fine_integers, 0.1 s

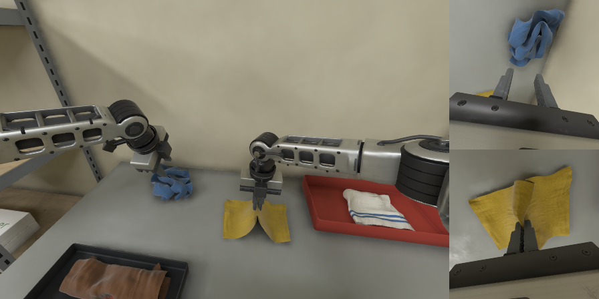R 526 -149 61, 0 0 -100, -26 -97 0, 4. L 595 120 181, 45 -12 -88, 85 -22 47, 39. Base. Head -6 32. Camera 129 -9 513, 85 -8 -52, -10 -100 0
52569,-14929,6101,-31134,4042,-25,360,59469,11988,18084,21551,16630,4113,3949,0,0,0,-999,5516

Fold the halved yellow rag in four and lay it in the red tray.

52571,-14929,7101,-31139,4045,-7,346,59442,11992,18047,21551,16631,4114,3949,-1,-1,-1,-995,5522
